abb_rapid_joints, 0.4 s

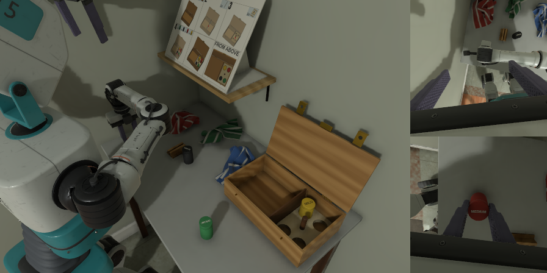R joints 86 -18 -93 59 -92 86 6, 427 157 66, 0 0 -100, 94 -33 0, 41. L joints 158 25 -117 70 138 -110 41, 404 180 528, 17 0 -99, 0 -100 0, 128. Torso joints 323. Base. Camera -99 -637 818, 61 46 -64, 57 -82 -5
T_ROB_R: MoveAbsJ [85.9,-17.6,-93.5,58.9,-92.3,86.2,6.2], vmax, fine, tool0;
T_ROB_R: g_MoveTo 40.5;
T_ROB_L: MoveAbsJ [158.3,24.6,-116.9,70.4,138.2,-109.6,41.4], vmax, fine, tool0;
T_ROB_L: g_MoveTo 128.0;
Set_torso [323.3];
Set_base [0.0,0.0,0.0];

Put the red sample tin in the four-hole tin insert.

T_ROB_R: MoveAbsJ [89.9,-9.8,-90.5,70.2,-89.9,89.7,9.6], vmax, fine, tool0;
T_ROB_R: g_MoveTo 34.9;
T_ROB_L: MoveAbsJ [158.3,24.5,-116.9,70.4,138.2,-109.6,41.4], vmax, fine, tool0;
Set_base [-0.2,0.0,0.0];
